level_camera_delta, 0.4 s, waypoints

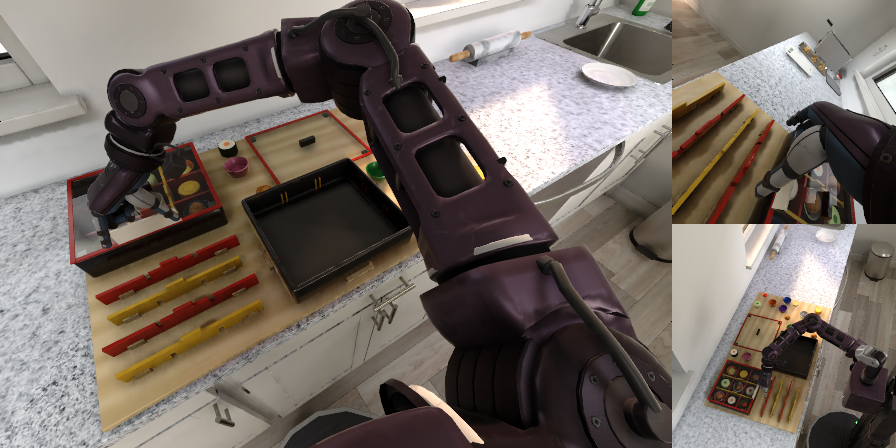R -298 363 276, 0 100 0, -85 0 -53, 61, tips 13 -11 103, 13 89 104, 5 36 63, -8 33 56, -18 33 50. Base. Camera 1419, 0 79 62, 100 0 0

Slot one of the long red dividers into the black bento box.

R499514500500500500481t500514501i500486501m500500500r500500500l500500500 B500500500
